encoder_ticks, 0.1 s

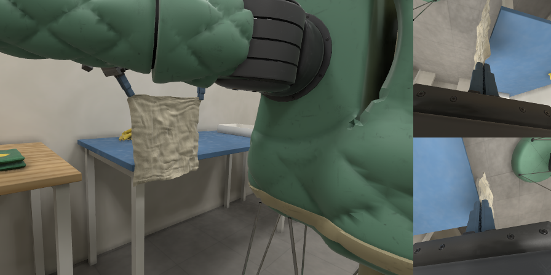R joints 116 47 -103 121 110 -83 -20, 630 -138 1070, -1 7 -100, -100 -1 0, 2. L joints 95 64 -81 123 -65 71 -30, 626 192 1069, 0 -53 -84, 100 1 -1, 2. Torso joints 581. Base. Camera -148 554 1040, 72 -68 -14, -68 -73 4
3373,2585,875,3424,3298,1106,1823,2,3127,2773,1125,3450,1305,2861,1706,2,581,0,0,2048

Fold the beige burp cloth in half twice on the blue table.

3362,2586,868,3428,3281,1114,1825,0,3126,2775,1105,3452,1293,2847,1699,0,581,0,0,2048
